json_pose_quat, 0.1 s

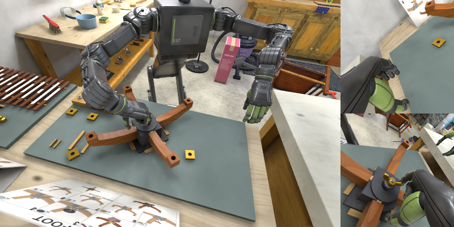R 504 -321 898, -1 1 -100, -20 98 1, 48, tips 15 8 125, 14 99 124, 6 44 74, -10 40 66, -22 39 60. L 584 106 943, 1 1 -100, -86 51 0, 59, tips 15 -10 124, 21 -83 125, 4 -84 125, -12 -84 122, -27 -83 111. Base. Camera 922 -346 1385, -65 24 -72, 28 96 7
{"right": {"position": [0.504, -0.321, 0.898], "rotation": [0.003, 0.098, -0.995, -0.004], "gripper": 0.048, "thumb": [0.015, 0.008, 0.125], "index": [0.014, 0.099, 0.124], "middle": [0.006, 0.044, 0.074], "ring": [-0.010, 0.040, 0.066], "little": [-0.022, 0.039, 0.060]}, "left": {"position": [0.584, 0.106, 0.943], "rotation": [0.004, -0.493, 0.870, 0.000], "gripper": 0.059, "thumb": [0.015, -0.010, 0.124], "index": [0.021, -0.083, 0.125], "middle": [0.004, -0.084, 0.125], "ring": [-0.012, -0.084, 0.122], "little": [-0.027, -0.083, 0.111]}, "base": [0.000, 0.000, 0.000]}

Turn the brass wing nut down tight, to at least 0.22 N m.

{"right": {"position": [0.506, -0.327, 0.898], "rotation": [0.001, 0.092, -0.996, -0.002], "gripper": 0.032, "thumb": [0.015, 0.009, 0.125], "index": [0.014, 0.069, 0.124], "little": [-0.021, 0.039, 0.059]}, "left": {"rotation": [0.005, -0.493, 0.870, 0.001], "thumb": [0.015, -0.009, 0.124], "index": [0.021, -0.084, 0.125], "little": [-0.028, -0.087, 0.109]}}
